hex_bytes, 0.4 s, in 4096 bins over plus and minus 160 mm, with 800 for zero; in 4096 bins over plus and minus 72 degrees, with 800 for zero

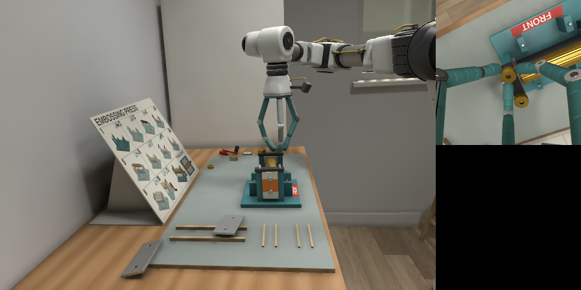R 158 258 1026, 0 100 0, -89 -1 -45, 21, tips 0 -17 200, 15 9 200, -14 8 200. Base. Camera 379, -1 23 97, 100 6 0

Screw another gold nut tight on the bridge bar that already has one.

80380A7FB8017FDC19FE48008C67CE7257767B38E67787B3800800800
